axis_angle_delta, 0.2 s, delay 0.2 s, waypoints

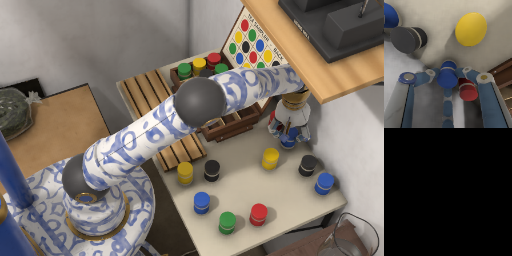R 601 -170 924, 11 -4 -99, 4 100 -3, 34, tips 0 -26 146, 21 11 145, -22 12 145. Base. Camera -131 -556 2054, 39 42 -82, 74 -67 1

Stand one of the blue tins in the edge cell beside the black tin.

position: -1.1 2.4 6.4; rotation: 0.46 0.74 0.49 0.7; gripper: 1.9; thumb: 0.0 1.9 -0.9; index: -2.4 -1.3 -1.4; middle: 2.4 -1.4 -1.3
base: 0.0 0.0 0.0
